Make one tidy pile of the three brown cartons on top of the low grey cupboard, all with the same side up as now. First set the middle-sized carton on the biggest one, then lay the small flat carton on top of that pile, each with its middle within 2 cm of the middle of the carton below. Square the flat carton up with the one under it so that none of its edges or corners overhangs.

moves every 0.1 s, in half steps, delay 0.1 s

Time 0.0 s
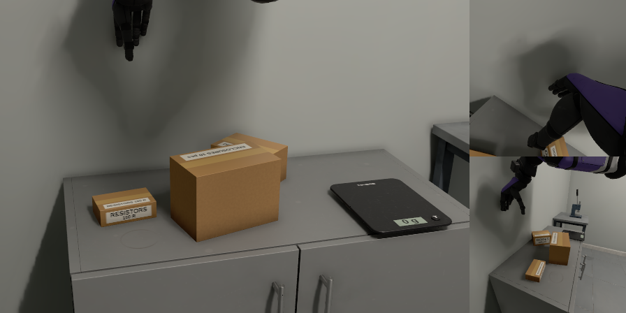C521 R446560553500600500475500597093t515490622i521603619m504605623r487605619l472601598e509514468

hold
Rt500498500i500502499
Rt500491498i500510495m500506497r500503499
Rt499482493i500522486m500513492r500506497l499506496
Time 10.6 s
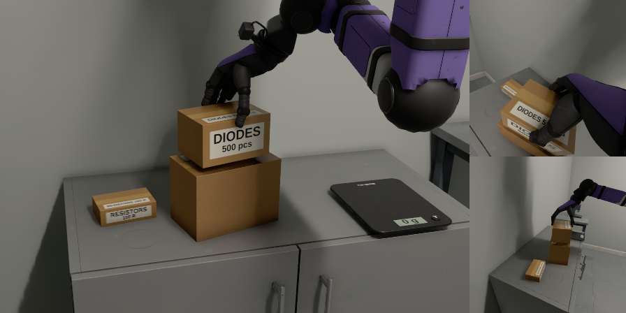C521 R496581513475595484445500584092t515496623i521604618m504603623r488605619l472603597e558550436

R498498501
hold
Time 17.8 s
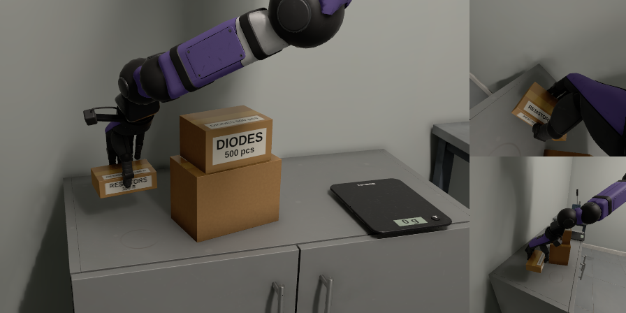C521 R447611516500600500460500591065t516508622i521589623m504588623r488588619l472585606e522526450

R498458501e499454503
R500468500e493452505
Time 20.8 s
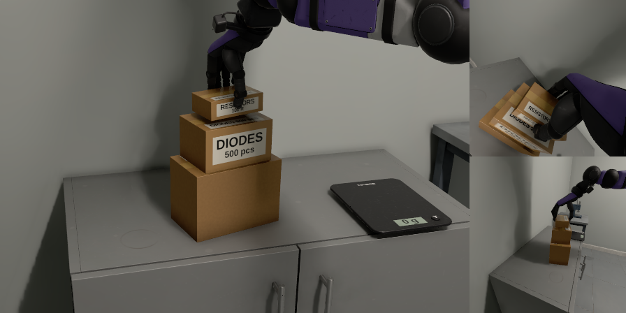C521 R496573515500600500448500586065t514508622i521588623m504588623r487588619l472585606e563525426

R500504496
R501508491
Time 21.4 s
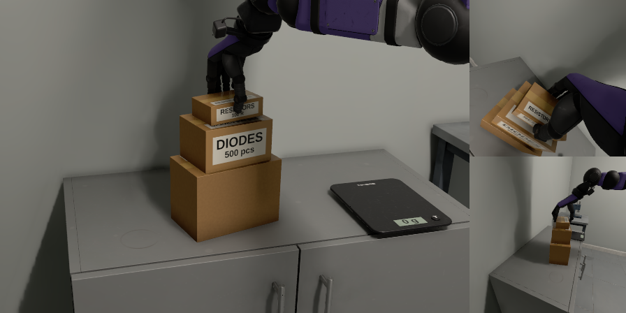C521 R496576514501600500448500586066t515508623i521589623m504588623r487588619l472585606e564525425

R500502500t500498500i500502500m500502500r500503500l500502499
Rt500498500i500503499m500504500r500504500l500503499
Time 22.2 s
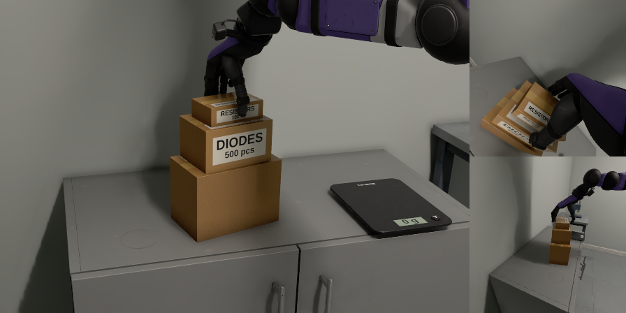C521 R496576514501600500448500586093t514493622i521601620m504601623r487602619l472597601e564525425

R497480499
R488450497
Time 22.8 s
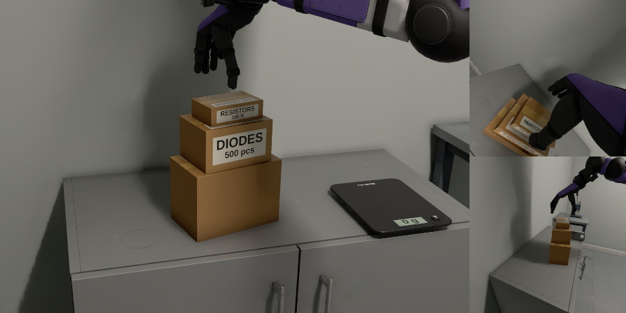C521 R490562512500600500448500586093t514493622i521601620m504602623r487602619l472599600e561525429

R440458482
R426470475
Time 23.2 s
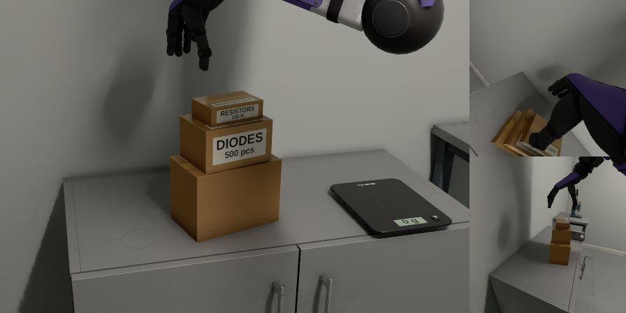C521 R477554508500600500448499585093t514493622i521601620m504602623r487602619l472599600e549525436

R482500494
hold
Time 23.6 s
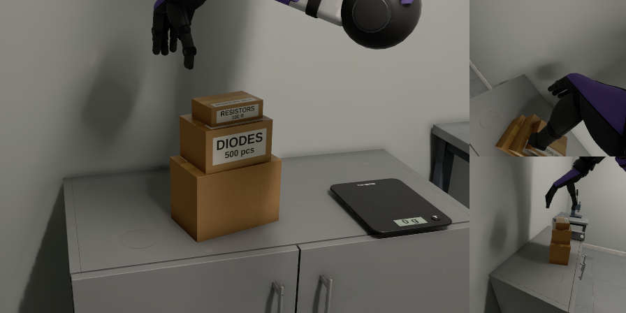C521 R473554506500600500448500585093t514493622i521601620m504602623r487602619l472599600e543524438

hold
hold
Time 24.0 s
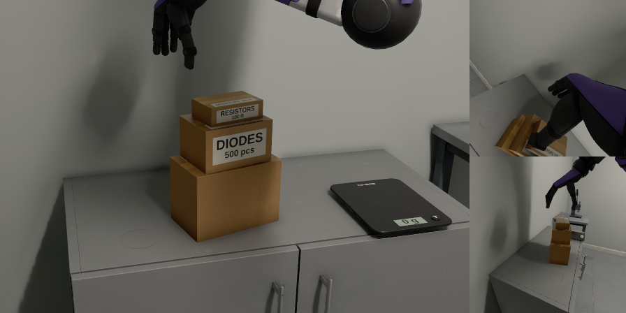C521 R473554506500600500448500586093t514493622i521601620m504602623r487602619l472599600e543524438

hold
hold
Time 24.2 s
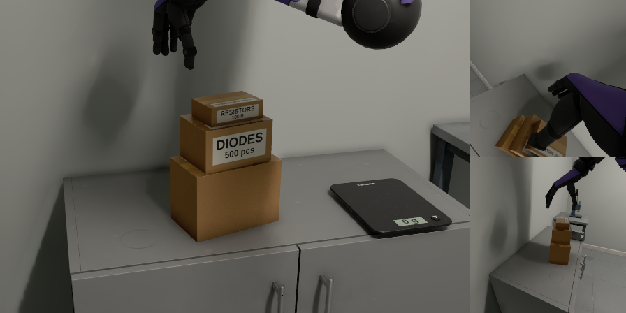C521 R473554506500600500448500586093t514493622i521601620m504602623r487602619l472599600e543524438

hold
hold
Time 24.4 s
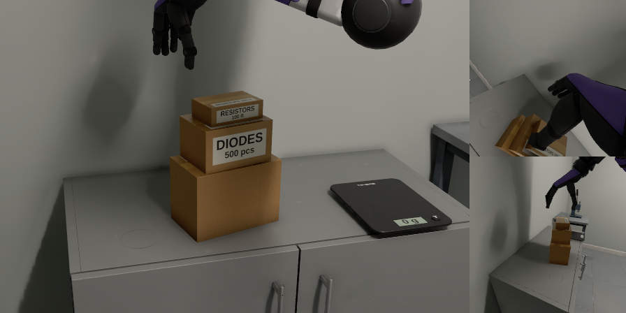C521 R473554506500600500448500586093t514493622i521601620m504602623r487602619l472599600e543524438

hold
hold
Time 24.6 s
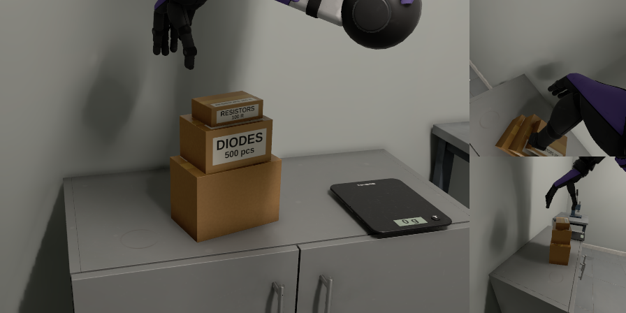C521 R473554506500600500448500586093t514493622i521601620m504602623r487602619l472599600e543524438

hold
hold
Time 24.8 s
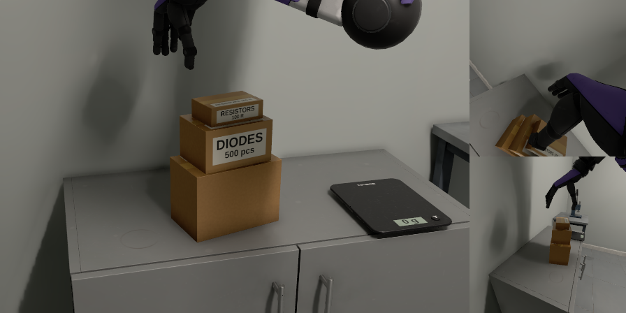C521 R473554506500600500448500586093t514493622i521601620m504602623r487602619l472599600e543524438

hold
hold
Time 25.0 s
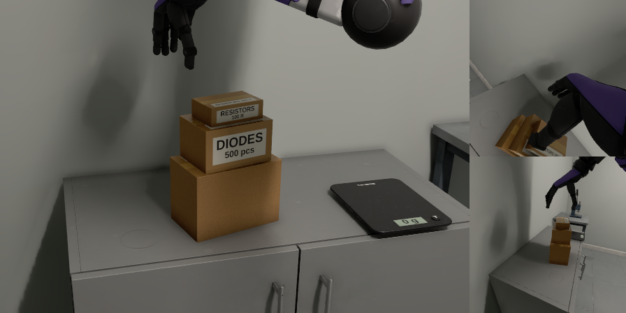C521 R473554506500600500448500586093t514493622i521601620m504602623r487602619l472599600e543524438

done
